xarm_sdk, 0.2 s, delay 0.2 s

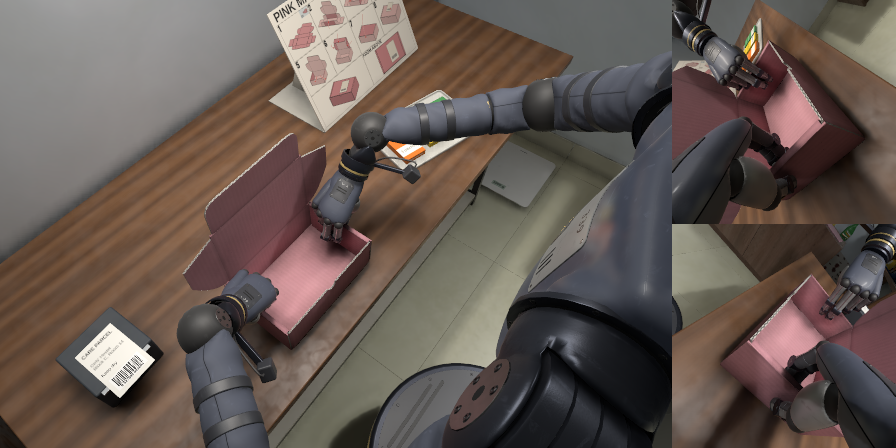R 484 -65 821, 12 0 -99, -12 99 -1, 4, tips 16 39 124, 24 59 125, 6 58 123, -10 44 55, -22 42 51. L 490 172 836, 32 -1 -95, -2 100 -2, 4, tips 14 -38 124, 23 -57 125, 6 -57 125, -10 -43 56, -22 -42 51. Base. Camera 136 355 1648, 36 -43 -83, -78 -63 -2
right.set_servo_cartesian([484.2, -64.9, 821.1, -179.3, 6.7, -173.2])
right.set_gripper_position(40)
right.move_thumb(16.4, 38.8, 123.9)
right.move_index(23.7, 58.9, 124.6)
right.move_middle(6.4, 57.7, 123.0)
right.move_ring(-10.1, 43.7, 55.3)
right.move_little(-22.3, 41.6, 50.8)
left.set_servo_cartesian([490.3, 172.2, 835.8, -179.0, 18.6, -178.5])
left.set_gripper_position(36)
left.move_thumb(14.4, -37.8, 123.7)
left.move_index(22.9, -56.7, 124.8)
left.move_middle(6.0, -57.0, 125.0)
left.move_ring(-10.4, -43.3, 55.6)
left.move_little(-21.9, -41.5, 50.6)
base.move(0.0, 0.0, 0.0)

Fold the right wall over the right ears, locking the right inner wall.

right.set_servo_cartesian([484.2, -64.9, 816.1, -179.3, 6.5, -173.2])
right.set_gripper_position(0)
right.move_thumb(17.6, 58.8, 115.7)
right.move_index(22.1, 49.6, 121.2)
right.move_middle(5.3, 53.7, 121.7)
right.move_ring(-10.0, 42.7, 56.3)
right.move_little(-21.9, 41.6, 50.9)
left.set_servo_cartesian([491.9, 174.3, 868.0, -179.1, 16.7, -178.5])
left.set_gripper_position(79)
left.move_thumb(14.4, -34.6, 123.9)
left.move_index(22.5, -59.8, 124.9)
left.move_middle(6.0, -60.0, 125.5)
left.move_ring(-10.2, -42.7, 55.6)
left.move_little(-21.4, -41.1, 51.4)
